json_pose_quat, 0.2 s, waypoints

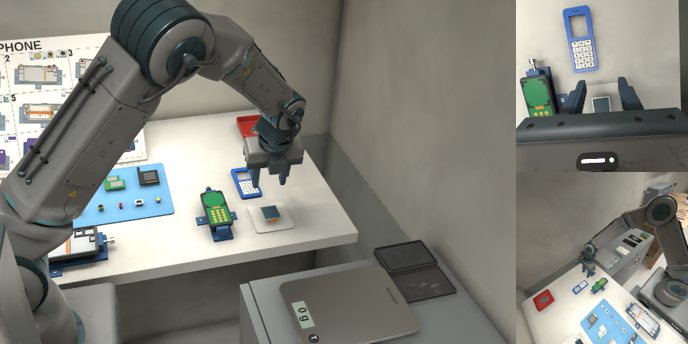R 354 -456 63, 32 -2 -95, -4 -100 1, 47. Base. Camera -543 -191 725, 80 -21 -57, -25 -97 2
{"arm": {"position": [0.354, -0.456, 0.063], "rotation": [0.007, 0.986, -0.020, 0.164], "gripper": 0.047}, "base": [0.000, 0.000, 0.000]}

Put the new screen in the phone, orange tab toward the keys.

{"arm": {"position": [0.319, -0.450, 0.058], "rotation": [0.001, 0.988, -0.002, 0.157]}}
